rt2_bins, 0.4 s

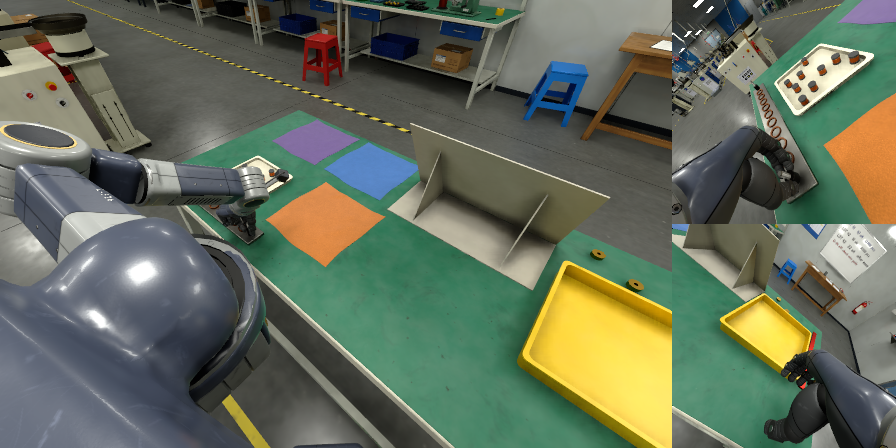R 336 -278 173, 1 0 -100, 100 4 1, 64, tips 15 7 125, 21 86 125, 4 87 126, -13 87 121, -28 89 109. L 326 606 32, 1 -1 -100, 0 -100 1, 10, tips 15 -25 125, 22 -51 122, 6 -48 121, -10 -43 56, -22 -42 51. Base. Head 43 46. Camera 90 52 608, 51 48 -72, 68 -73 0

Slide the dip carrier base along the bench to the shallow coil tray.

0 128 129 128 128 128 128 83 128 128 128 128 128 128 128 128 128 128 128 128 128 128 128 128 123 127 130 129 130 220 126 161 140 129 122 130 129 123 130 128 128 128 128 128 128 128 128 128 128 128
